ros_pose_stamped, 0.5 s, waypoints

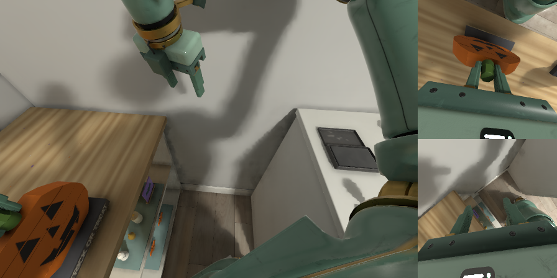R 498 -134 247, 19 -27 -94, -83 -55 -1, 64. L 382 224 187, 2 2 -100, -90 44 -1, 26. Base. Camera 184 -34 456, 56 -28 -78, -45 -89 0
right_pose: {position: {x: 0.4985, y: -0.1342, z: 0.2467}, orientation: {x: 0.869, y: -0.466, z: 0.149, w: 0.077}}
right_gripper: {position: 0.0639}
left_pose: {position: {x: 0.3822, y: 0.2235, z: 0.1866}, orientation: {x: -0.530, y: 0.848, z: 0.004, w: 0.014}}
left_gripper: {position: 0.0259}
base: {forward: 0.0000, left: 0.0000, turn_left: 0.000}

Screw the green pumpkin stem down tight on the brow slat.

right_pose: {position: {x: 0.4981, y: -0.1344, z: 0.2469}, orientation: {x: 0.869, y: -0.466, z: 0.150, w: 0.076}}
left_pose: {position: {x: 0.3814, y: 0.2230, z: 0.1871}, orientation: {x: -0.530, y: 0.848, z: 0.004, w: 0.014}}
left_gripper: {position: 0.0399}
